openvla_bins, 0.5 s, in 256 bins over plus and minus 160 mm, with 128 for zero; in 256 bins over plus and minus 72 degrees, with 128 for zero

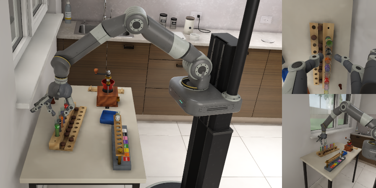R -411 94 1738, -16 88 45, -99 -15 -5, 32, tips 0 -29 175, 30 122 159, 0 27 178, -30 122 160. Base. Camera 1059, 9 -89 -45

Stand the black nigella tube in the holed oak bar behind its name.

127 141 135 128 128 128 37 128 132 128 128 127 129 128 123 128 128 128 129 128 128 128
